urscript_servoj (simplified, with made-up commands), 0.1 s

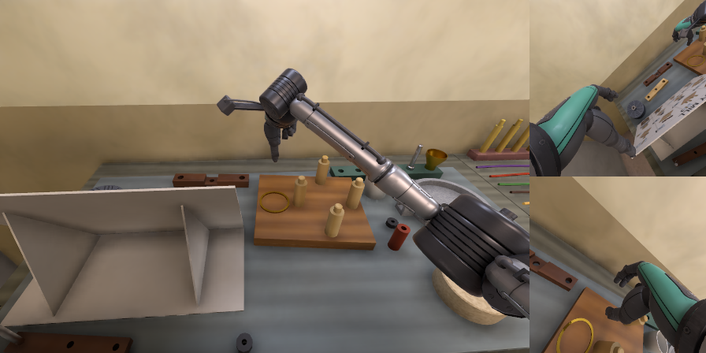R joints 75 16 -52 78 23 -85 45, 678 -69 155, 11 -7 -99, 99 -7 11, 50, tips 15 14 125, 23 79 125, 6 79 125, -10 40 65, -22 39 59. L joints 87 63 -20 104 80 -115 19, 442 351 414, 0 0 -100, -99 17 0, 96, tips 15 12 123, 24 -105 124, 6 -106 125, -10 -40 66, -21 -39 60. Torso joints 213. Base. Head -4 29. Camera 162 -6 474, 78 -6 -62, -7 -100 1
right: servoj([1.3098, 0.2731, -0.9103, 1.3617, 0.4073, -1.4873, 0.7919])
right: rq_move(122)
right: set_thumb([0.015, 0.014, 0.125])
right: set_index([0.023, 0.079, 0.125])
right: set_middle([0.006, 0.079, 0.125])
right: set_ring([-0.010, 0.040, 0.065])
right: set_little([-0.022, 0.039, 0.059])
left: servoj([1.5253, 1.0981, -0.3527, 1.8076, 1.3980, -2.0058, 0.3257])
left: rq_move(0)
left: set_thumb([0.015, 0.012, 0.123])
left: set_index([0.024, -0.105, 0.124])
left: set_middle([0.006, -0.106, 0.125])
left: set_ring([-0.010, -0.040, 0.066])
left: set_little([-0.021, -0.039, 0.060])
set_torso([0.213])
set_base([0.000, 0.000, 0.0000])
set_head([-0.0680, 0.5079])

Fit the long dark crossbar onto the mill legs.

right: servoj([1.3076, 0.2608, -0.9123, 1.3551, 0.4051, -1.4790, 0.7928])
right: rq_move(123)
right: set_thumb([0.015, 0.015, 0.124])
right: set_little([-0.021, 0.040, 0.059])
left: set_index([0.023, -0.106, 0.124])
left: set_ring([-0.010, -0.041, 0.067])
left: set_little([-0.020, -0.038, 0.060])
set_base([0.000, 0.000, 0.0004])
set_head([-0.0675, 0.5102])
